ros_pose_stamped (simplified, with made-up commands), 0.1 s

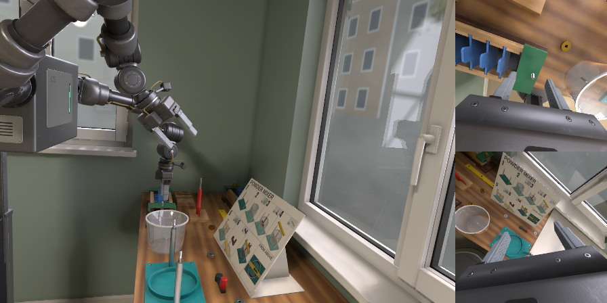R 511 -157 463, 69 16 -70, 65 -58 50, 90. L 468 283 140, 0 0 -100, 18 -98 0, 60. Base. Camera 488 -1034 580, 18 97 -16, 98 -17 10
right_pose: {position: {x: 0.5106, y: -0.1569, z: 0.4630}, orientation: {x: 0.808, y: 0.447, z: 0.370, w: 0.103}}
right_gripper: {position: 0.0899}
left_pose: {position: {x: 0.4680, y: 0.2827, z: 0.1403}, orientation: {x: 0.996, y: 0.092, z: 0.000, w: 0.001}}
left_gripper: {position: 0.0596}
base: {forward: 0.0000, left: 0.0000, turn_left: 0.000}

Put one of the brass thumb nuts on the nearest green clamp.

right_pose: {position: {x: 0.5111, y: -0.1572, z: 0.4628}, orientation: {x: 0.808, y: 0.447, z: 0.370, w: 0.103}}
left_pose: {position: {x: 0.4911, y: 0.2634, z: 0.1561}, orientation: {x: 0.976, y: 0.217, z: 0.000, w: 0.001}}
left_gripper: {position: 0.0453}
base: {forward: -0.0002, left: 0.0000, turn_left: 0.000}
